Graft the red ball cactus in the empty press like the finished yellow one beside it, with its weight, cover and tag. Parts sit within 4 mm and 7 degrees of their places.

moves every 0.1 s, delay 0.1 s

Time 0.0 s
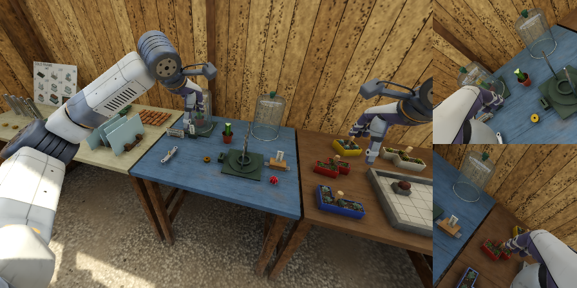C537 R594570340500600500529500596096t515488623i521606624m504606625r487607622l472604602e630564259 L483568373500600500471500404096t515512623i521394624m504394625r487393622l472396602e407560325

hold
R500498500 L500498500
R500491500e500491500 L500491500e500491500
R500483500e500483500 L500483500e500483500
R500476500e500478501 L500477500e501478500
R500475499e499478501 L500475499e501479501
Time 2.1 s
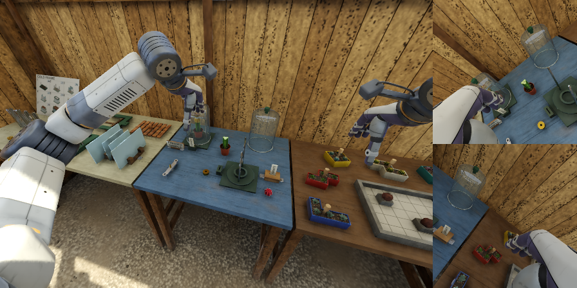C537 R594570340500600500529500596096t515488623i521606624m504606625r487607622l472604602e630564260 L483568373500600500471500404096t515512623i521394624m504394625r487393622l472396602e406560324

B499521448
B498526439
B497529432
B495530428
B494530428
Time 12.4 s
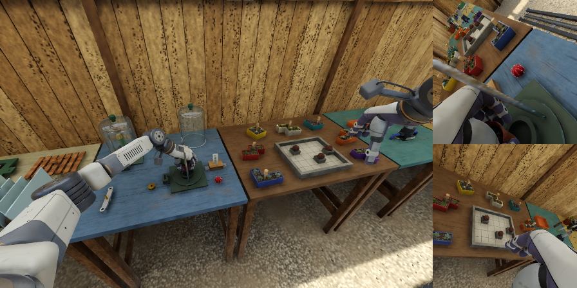C537 R594570340500600500529500596096t515488623i521606624m504606625r487607622l472604602e630564259 L465649398499599514401501483025t518472624i521434625m504431625r487429622l472430610e408592317

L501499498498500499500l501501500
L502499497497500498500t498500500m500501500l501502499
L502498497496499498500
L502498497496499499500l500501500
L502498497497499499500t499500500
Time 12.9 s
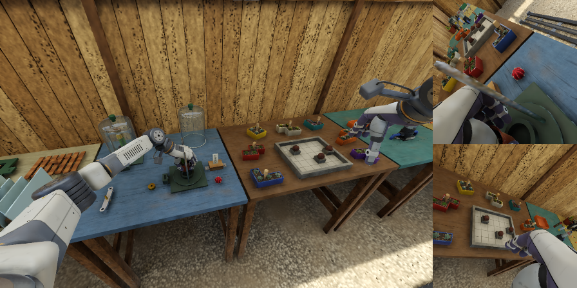C537 R594570340500600500529500596096t515488623i521606624m504606625r487607622l472604602e630564259 L465648396501600510402503482026t516475624i521434625m504433625r487429622l472435609e408592317

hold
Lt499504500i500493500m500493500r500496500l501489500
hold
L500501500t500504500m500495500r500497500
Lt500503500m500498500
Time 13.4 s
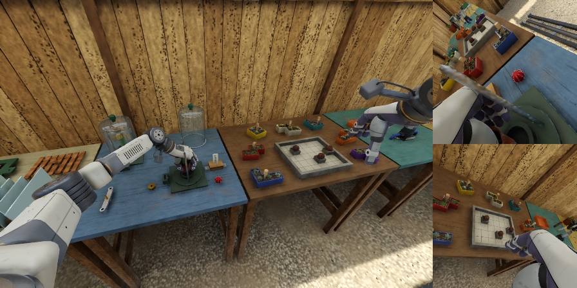C537 R594570340500600500529500596096t515488623i521606624m504606625r487607622l472604602e630564259 L466648396502600508402503481036t515478624i521428625m504427625r487426622l473425610e408592317

Lt500506500i500495500m500495500r500495500l500495500
Lt500518500i500483500m500483500r500485500l500487500
Lt500522500i500478500m500479500r500479500l500483498
Li500483500m500483500r500483500
Lm500492500l500492497
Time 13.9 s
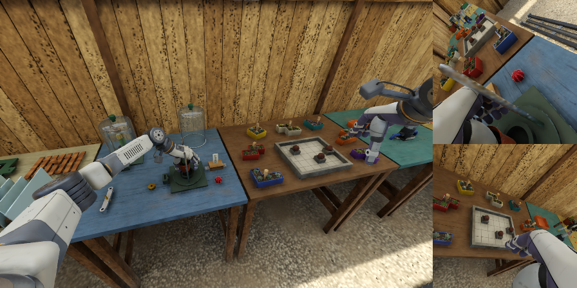C537 R594570340500600500529500596096t515488623i521606624m504606625r487607622l472604602e630564259 L466648396502600508402503481068t515494625i521411625m504412625r487412622l472411609e408592317

hold
hold
L499499502502501500500
L498498504504501501500
L496498506506502502500
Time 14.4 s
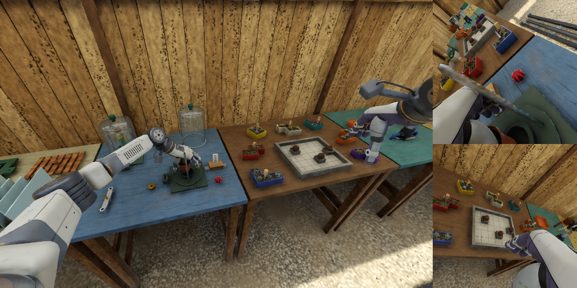C537 R594570340500600500529500596096t515488623i521606624m504606625r487607622l472604602e630564259 L466648396502600509402503482084t515503624i521404625m504404625r487403622l472403606e408592317

L495497507508502503500
L495497508510502503500
L495497508510503503500
L496497507508502502500
L497498505505501501500
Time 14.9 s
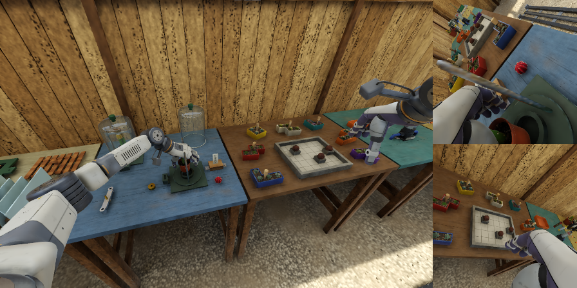C537 R594570340500600500529500596096t515488623i521606624m504606625r487607622l472604602e630564259 L463647400497597524401501486084t515503624i521404625m504404625r487403622l472403606e406591316

L498499503503501501500
hold
hold
hold
Lt500487500i500513500m500512500r500511500l500510503
hold
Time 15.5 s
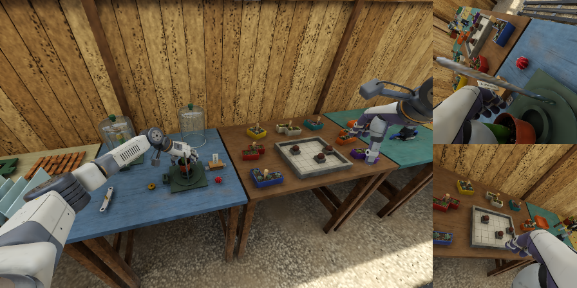C537 R594570340500600500529500596096t515488623i521606624m504606625r487607622l472604602e630564259 L462646402497596529401500488084t515503624i521404625m504404625r487403622l472403606e405591315

Lt500488500i500512500m500512500r500511499l500509502
Lt500489500i500512500m500512500r500511500l500512500
Lt500499500i500501500m500501500r500508500l500507500
Lt500495500i500503500m500501500r500507500l500505500
Lt501490499i500505500m500502499r500505500l500503500
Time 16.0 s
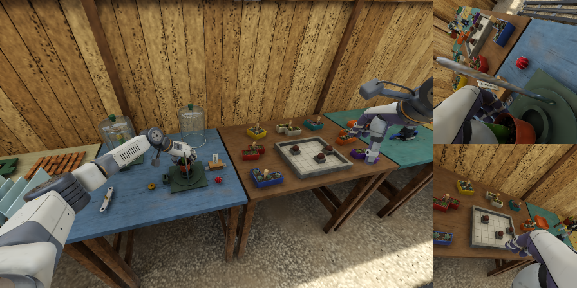C537 R594570340500600500529500596096t515488623i521606624m504606625r487607622l472604602e630564259 L462646402497596529401500488052t515487624i521421625m504420626r487421622l472421609e405591315

Lt501485498i500509499m500505499
hold
Lt500487498i500509499m500505499r500503500l500503500
L501499500i500510499m500506499
L501497499
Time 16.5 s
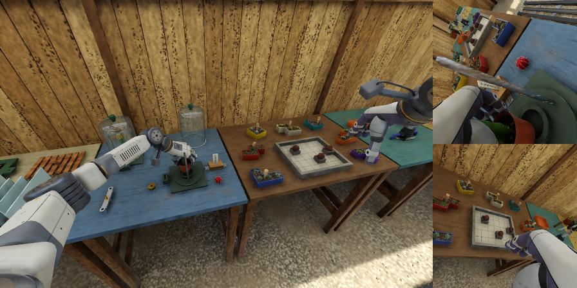C537 R594570340500600500529500596096t515488623i521606624m504606625r487607622l472604602e630564259 L462646402497596529401500488046t515482624i521422625m504421625r487426622l472424609e405591315

L502496497499500500500t501487498
L502496496498500499500
L503498495497500498500
L504498494497500498500
L504499494497500499500
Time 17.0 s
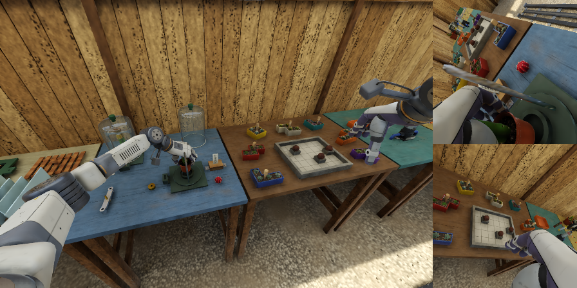C537 R594570340500600500529500596096t515488623i521606624m504606625r487607622l472604602e630564259 L463645400498597526401501488045t515483624i521423625m504422625r487428622l472426609e405591315

L503499495497500499500
L502499497498500499500
hold
L500500500
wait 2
L500502500499500501500
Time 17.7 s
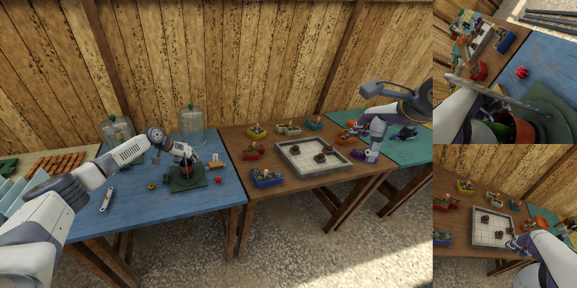C537 R594570340500600500529500596096t515488623i521606624m504606625r487607622l472604602e630564259 L465644398500598522401502488045t515483624i521423625m504422625r487428622l472426609e405591315

L500505499
L500507499
L500509500
L500508500
L500507500
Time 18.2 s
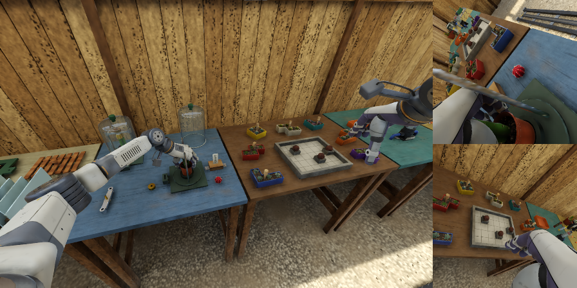C537 R594570340500600500529500596096t515488623i521606624m504606625r487607622l472604602e630564259 L465648398499598521401501488045t515483624i521423625m504422625r487428622l472426609e406592315

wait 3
L499501500t501489499i499507499m501503500
Lt500496500i500502500m500501500
Lt500501500i500499500m500499500r500499500l500499500
Lt500503500i500497500m500497500r500496500l500496500
Lt500505500i500495500m500495500r500494500l500494500
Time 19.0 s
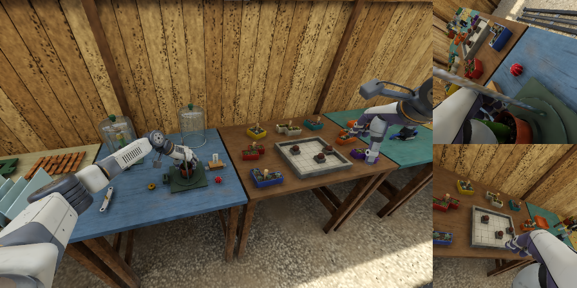C537 R594570340500600500529500596096t515488623i521606624m504606625r487607622l472604602e630564259 L465649398499598521401501488048t515484625i521422626m504421625r487427622l472426609e406593315

Lt500517500i500484500m500484500r500483501l500481498
Lt500514500i500486500m500488500r500483500l500483498
Li500492500r500487499
Lr500494499
Ll500499500
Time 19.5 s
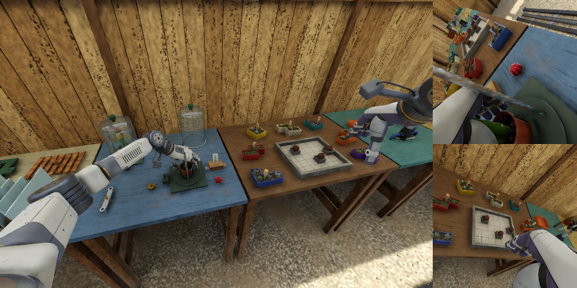C537 R594570340500600500529500596096t515488623i521606624m504606625r487607622l472604602e630564259 L464649398499598521401501488078t515499625i521407626m504407625r487407622l472406607e406593315

L501499500
L500494500
L500487500
L500476500e493487502
L500467500
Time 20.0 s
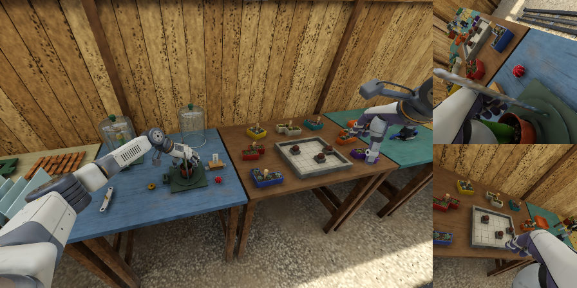C537 R594570340500600500529500596096t515488623i521606624m504606625r487607622l472604602e630564259 L465644398499598521401501488078t515500624i521407626m504407625r487406622l472406608e405590316

L500466500
L501470500
L501479501499497500500
L503486502498493499500
L511487504497489498500
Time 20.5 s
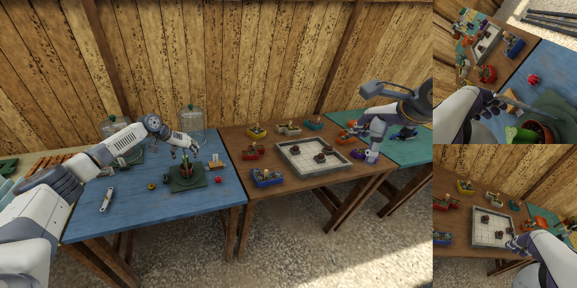C537 R594570340500600500529500596096t515488623i521606624m504606625r487607622l472604602e630564259 L465630398498598521401501484078t515500624i521407626m504407625r487406622l472406608e403585317

L519485507497486498500
L528488507496484498500
L532494506496483498500
L533501503496484498500
L534509499496483498500
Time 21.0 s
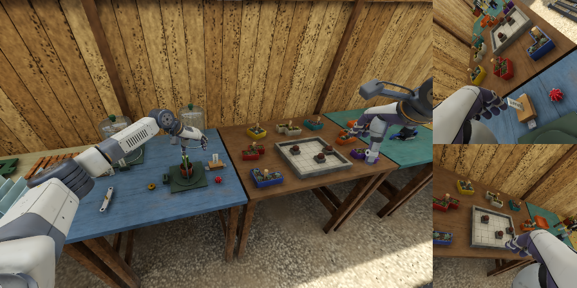C537 R594570340500600500529500596096t515488623i521606624m504606625r487607622l472604602e630564259 L480626401497599512411503455078t515500624i521407626m504407625r487406622l472406608e410584321

L533518494496483498500
L532527489496483498500
L529533486496483498500e512514499
L527536484497483498500
L523536484497485498500
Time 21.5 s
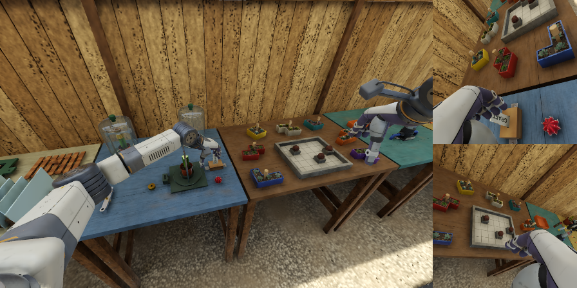C537 R594570340500600500529500596096t515488623i521606624m504606625r487607622l472604602e630564259 L495638396498600504427501431078t515500624i521407626m504407625r487406622l472406608e416590322

L520533485497487498500
L514524489498490499500
L508514494499494499500
L504506497
hold
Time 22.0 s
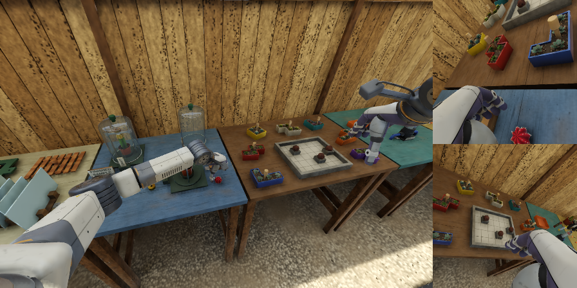C537 R594570340500600500529500596096t515488623i521606624m504606625r487607622l472604602e630564259 L503651390500600500442500419078t515500624i521407626m504407625r487406622l472406608e422598320

hold
hold
Lt500489500i500510500m500512500r500512500l500505502
hold
Lt500490500i500509500m500505500r500505500l500505501
Lt500497500i500503500m500503500r500503500l500504500
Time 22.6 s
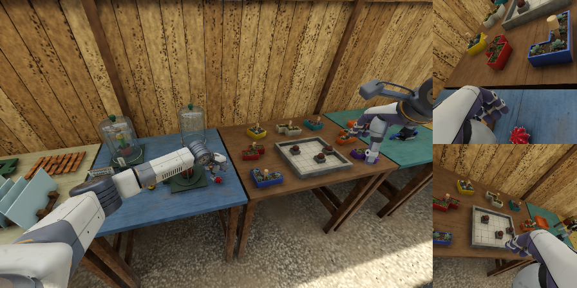C537 R594570340500600500529500596096t515488623i521606624m504606625r487607622l472604602e630564259 L503651390500600500441500419059t515491625i521416626m504417626r487417622l472411609e422598320

Lt500501500i500499500l500505500
Lt500496500i500501500m500504500l500503500
Lt500498500m500501500
Lt500493499i500504499m500501499
L500503500t500501500i500501500m500499500
L499508501m500499500
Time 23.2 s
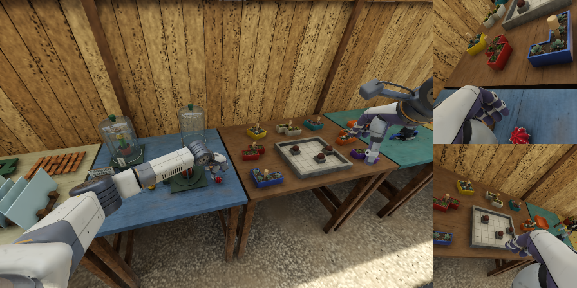C537 R594570340500600500529500596096t515488623i521606624m504606625r487607622l472604602e630564259 L503651390500600501441501419050t515485624i521420625m504420625r487418622l472416609e422598320

L499514501499499500500t500503500i500499500
L500521501
L501521501
L500517500
L500509500
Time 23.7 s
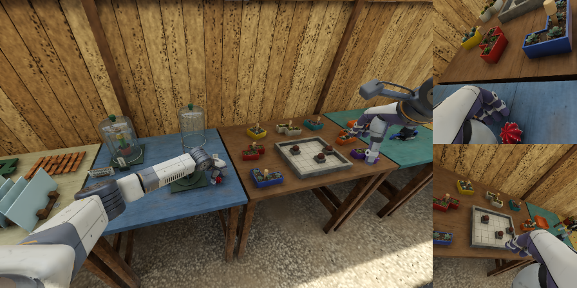C537 R594570340500600500529500596096t515488623i521606624m504606625r487607622l472604602e630564259 L503660390500600499442500418054t515488624i521419625m504419625r487418622l472416609e424601319

L500504500
hold
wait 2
Lt500488500i500512500m500512500r500512500l500511500
hold
Lt500488500i500512500m500512500r500513500l500511500
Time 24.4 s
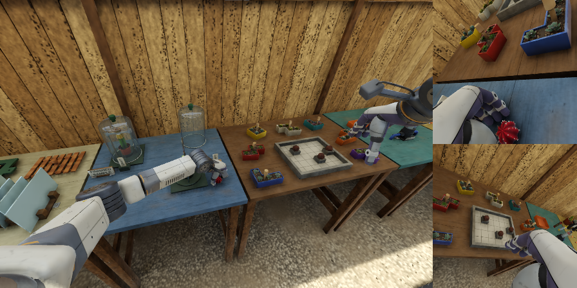C537 R594570340500600500529500596096t515488623i521606624m504606625r487607622l472604602e630564259 L503662390500600500442500418042t515482624i521425626m504425626r487424622l472422610e425602319

Lt500497500r500506500l500504500
Lt500502500i500501500m500501500r500505500l500506500
Lt501497499i499502499r500504500l500506500
Lt501493499i499503499m500501499
Lt501494499i500504499
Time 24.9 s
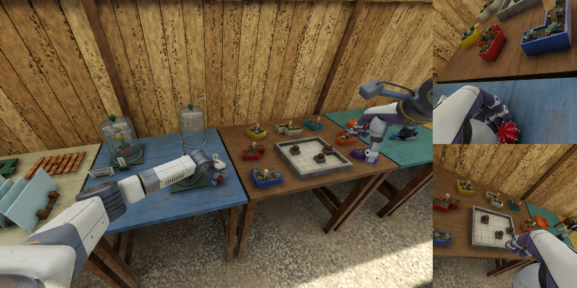C537 R594570340500600500529500596096t515488623i521606624m504606625r487607622l472604602e630564259 L503662390500600500442500418031t515478624i521432626m504432626r487435622l472432610e425602319

L500497500t500494499i500506499m500503499r500502500l500502500
L500492500
L498483501500503500500t500494499r500502500
L495473502500508500500
L488465505500512500500t500493499
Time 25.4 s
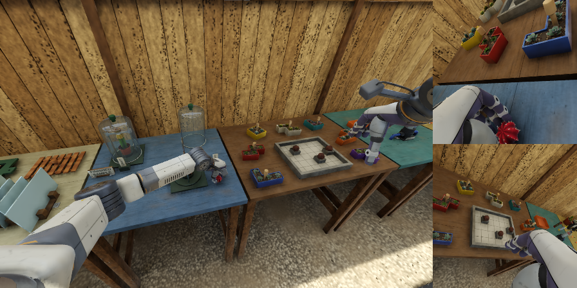C537 R594570340500600500529500596096t515488623i521606624m504606625r487607622l472604602e630564259 L503658390500600500441500419029t515476624i521433625m504433625r487438622l472436610e424601319

L481461508500514500500
L474461511499515500500e482475506
L471461512500515500500
L468464512500515500500
L466468511500516500500
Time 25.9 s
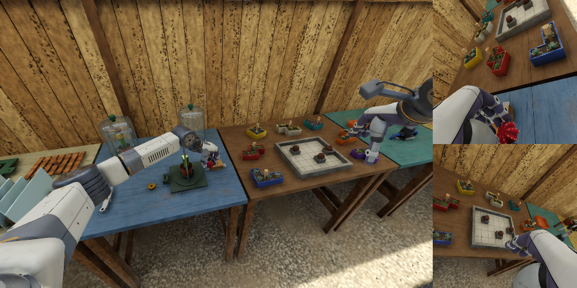C537 R594570340500600500529500596096t515488623i521606624m504606625r487607622l472604602e630564259 L492638395500600500422500437029t515476624i521433625m504433625r487439622l472436610e415589322

L464473509500517500500
L463479506500517500500
L466486503500516500500
L468493500500515500500
L476497498500512500500
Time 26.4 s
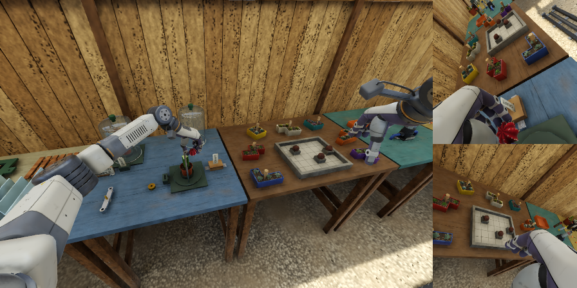C537 R594570340500600500529500596096t515488623i521606624m504606625r487607622l472604602e630564259 L471624399500600500406500466029t515476624i521433625m504433625r487439622l472436610e409582322

L483499499500507501500
L491500500499504501500
hold
hold
L500503500
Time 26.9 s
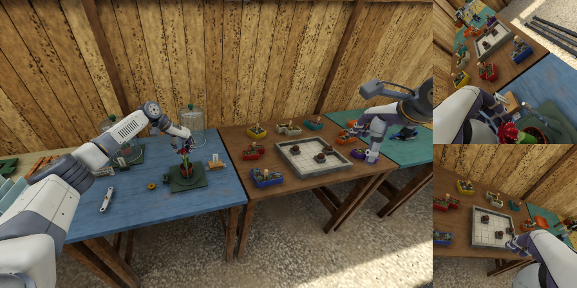C537 R594570340500600500529500596096t515488623i521606624m504606625r487607622l472604602e630564259 L465624398500600500403500476029t515476624i521433625m504433625r487439622l472436610e409582322

L501507499
L501510499
L500511500
L500510500
L500507500
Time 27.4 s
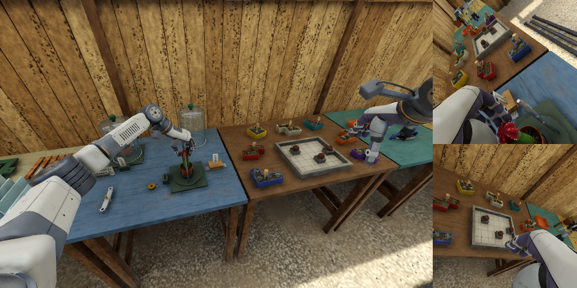C537 R594570340500600500529500596096t515488623i521606624m504606625r487607622l472604602e630564259 L465628398500600499403500476029t515476624i521433625m504433625r487439622l472436610e409584321

hold
hold
hold
Lt500497499i500502499m500501500
Lt501500500i500501500m500501500
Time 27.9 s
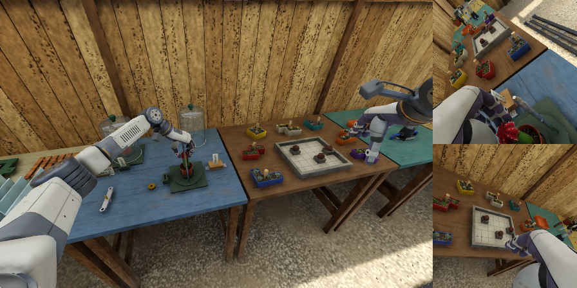C537 R594570340500600500529500596096t515488623i521606624m504606625r487607622l472604602e630564259 L465629398500600500403500476029t515476624i521433625m504433625r487439622l472436610e409584321

Lt500502500i500498500m500498500r500498500l500498500
Lt500504500i500496500m500495500r500495500l500495500
Lt500510500i500488500m500489500r500487500l501487500
Lt500510500i500487500m500488500r500481500l501486500
Lt500507500i500491500l501488499
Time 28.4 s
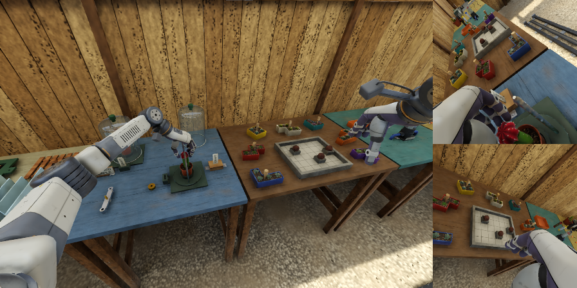C537 R594570340500600500529500596096t515488623i521606624m504606625r487607622l472604602e630564259 L465629398500600500403500476044t515484624i521424626m504425625r487429622l472427610e409584321

Lt500502500i500497500l500492499
hold
hold
L500497500
L500492500
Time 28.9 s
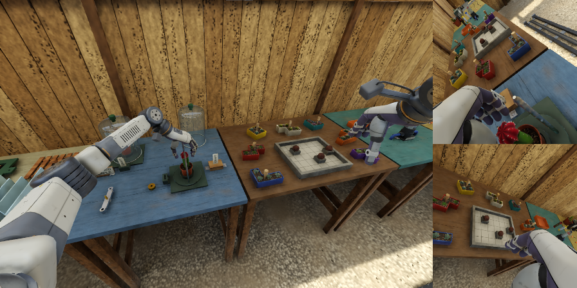C537 R594570340500600500529500596096t515488623i521606624m504606625r487607622l472604602e630564259 L465629398500600500403500476054t515488624i521419626m504419625r487418622l472416609e409584321

L500487500
L500485500
L494486496
L485489491500501500500e484493493
L475493485e475494486
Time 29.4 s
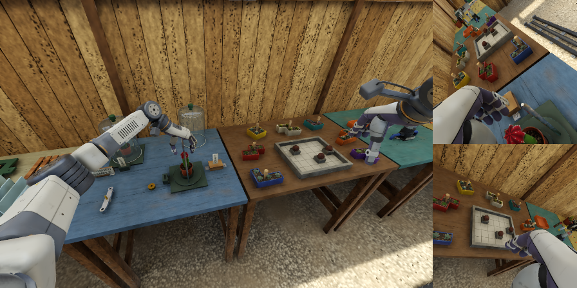C537 R594570340500600500529500596096t515488623i521606624m504606625r487607622l472604602e630564259 L464623397500600500403500476054t515488624i521419626m504419625r487418622l472416609e407582321

L465497480500501500500e469495480
L457502478500502500500
L455506479
L454511479
L455515481500502500500
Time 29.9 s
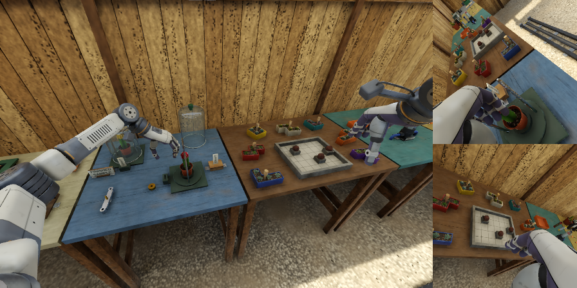C537 R594570340500600500529500596096t515488623i521606624m504606625r487607622l472604602e630564259 L445623388500600500402500478054t515488624i521419626m504419625r487418622l472416609e392579310

L456517482
L456518482499501500500
L455519482499501500500
L456520483
L456520483500501500500
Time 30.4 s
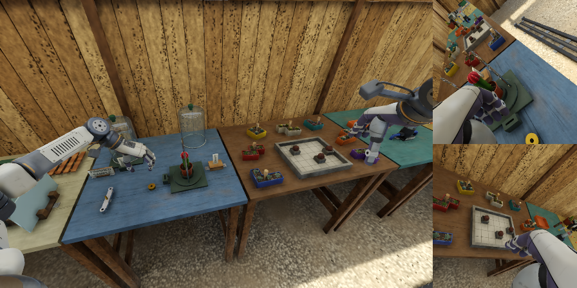C537 R594570340500600500529500596096t515488623i521606624m504606625r487607622l472604602e630564259 L420632377500600500402500481054t515488624i521419626m504419625r487418622l472416609e380577297

L457520483500502500500
L457521483
L458522483500501500500
L459521484500501500500
L463519485e497498497
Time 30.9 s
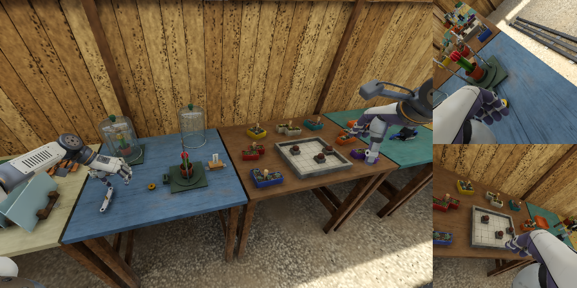C537 R594570340500600500529500596096t515488623i521606624m504606625r487607622l472604602e630564259 L397643368500600500401500483054t515488624i521419626m504419625r487418622l472416609e374574289

L471516488
L481510492500501501500
L491506496
L496502499
hold
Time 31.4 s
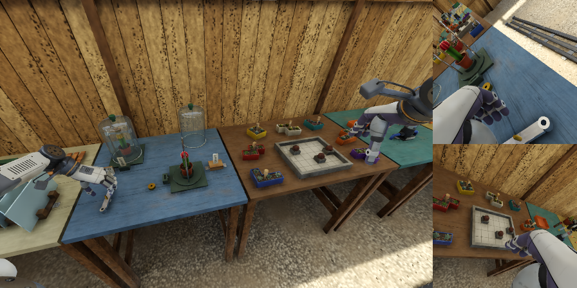C537 R594570340500600500529500596096t515488623i521606624m504606625r487607622l472604602e630564259 L383650362500600500401500484054t515488624i521419626m504419625r487418622l472416609e374574288

L500500500
hold
L500503500t500494500i500505500m500505500r500505500l500506500
L500508500
L501516500i500505500m500505500r500505500
L501523501499500500500t501496500m500501500
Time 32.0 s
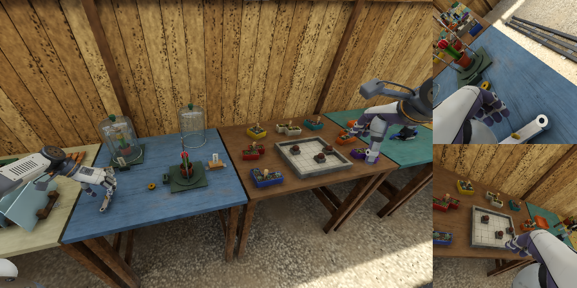C537 R594570340500600500529500596096t515488623i521606624m504606625r487607622l472604602e630564259 L383652362500600500401500484046t515484624i521422626m504423625r487421622l472421609e374575289

L501524501t500501500i500501500
L501518501t501500500m500501500
L500510500t500501500m500501500
L500504500
hold
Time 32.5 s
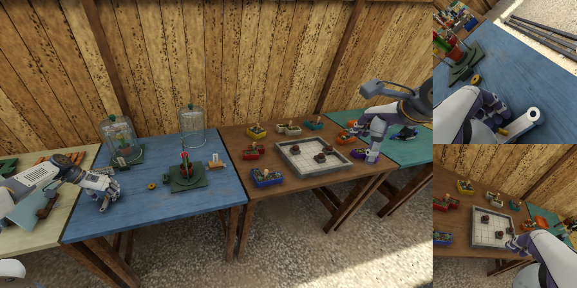C537 R594570340500600500529500596096t515488623i521606624m504606625r487607622l472604602e630564259 L383662362500600499401500484043t515482624i521424626m504425625r487424622l472422609e378582291

hold
hold
Lt500488500i500513500m500512500r500513500l500513500
hold
Lt500488500i500514500m500512500r500513499l500513500
Lt500496500l500505500
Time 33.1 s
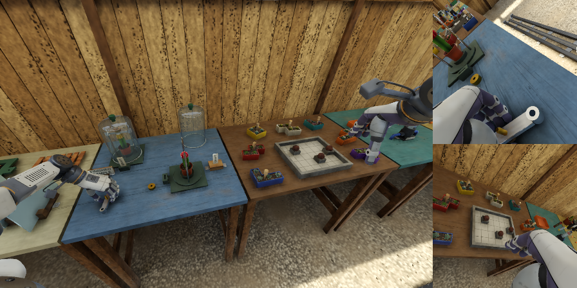C537 R594570340500600500529500596096t515488623i521606624m504606625r487607622l472604602e630564259 L383662363500600499401500484022t515472625i521436626m504435625r487435622l472434609e378582292

Li500502500m500505500r500504500l500504500
Lt500495498i500503498m500500499r500505500l500505500
Lt501489497i500505498m500500499
Lt501485495i499507497m500501498r501503499
L500496500m500502499r501503499
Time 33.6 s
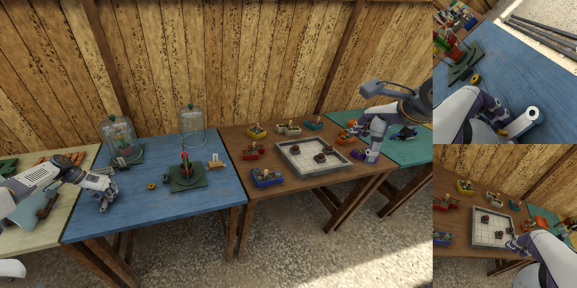C537 R594570340500600500529500596096t515488623i521606624m504606625r487607622l472604602e630564259 L383662363500600499401500484017t516470624i521439626m504438625r487441622l472442609e378582292

L500490500t500486496i499509497m500503499l501501500
L504481502i500510497
L513471506500499499500
L524465510500498499500
L534464515500498500500
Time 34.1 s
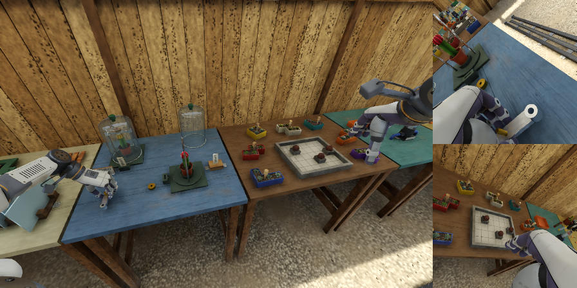C537 R594570340500600500529500596096t515488623i521606624m504606625r487607622l472604602e630564259 L386654364500600499401500484015t516469624i521439625m504439625r487441622l473443609e376578290

L539467517
L541469518500499500500
L542470518500498499500
L542471518
L542471519501499500500e510500515
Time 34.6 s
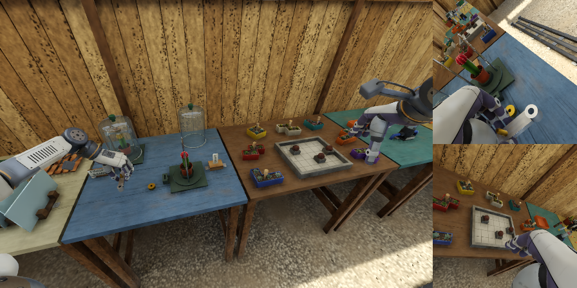C537 R594570340500600500529500596096t515488623i521606624m504606625r487607622l472604602e630564259 L406636372500600499402500481016t516469624i521439625m504439624r487441622l473443609e376574292

L543471519501498500500
L543472519
L544473519500499499500
L544474519500499500500
L544474519500498500500
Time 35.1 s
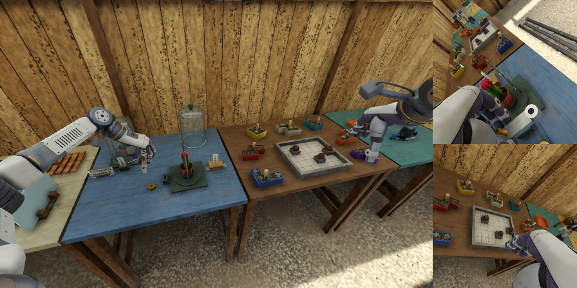C537 R594570340500600500529500596096t515488623i521606624m504606625r487607622l472604602e630564259 L429621383501600500402501478016t516469624i521439625m504439624r487441622l473443609e384576303

L544476519
L546478519500499500500
L545481519500499500500
L542485518e529493523
L534490514500499500500t499487496i500509498e524493518
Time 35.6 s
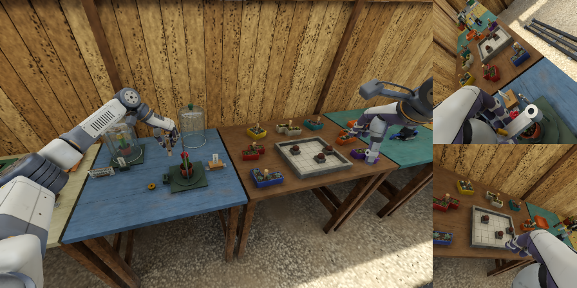C537 R594570340500600500529500596096t515488623i521606624m504606625r487607622l472604602e630564259 L454609393500600499403500476016t516469624i521439625m504439624r487441622l473443609e399576318

L523494510501499500500
L512498505
hold
L500500500
hold
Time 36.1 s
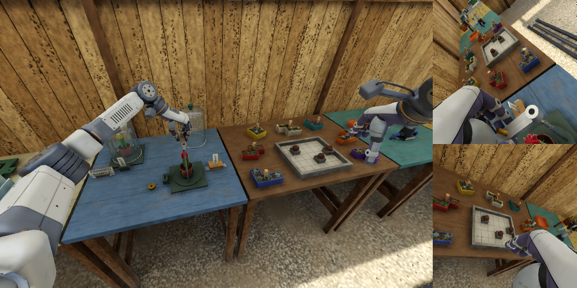C537 R594570340500600500529500596096t515488623i521606624m504606625r487607622l472604602e630564259 L465606398500600500403500475016t516470624i522439626m504439625r488441622l473443609e407574323

hold
L500502500500502499500
L500505500499504498500
L501510500499505498500
L501515500500504499500
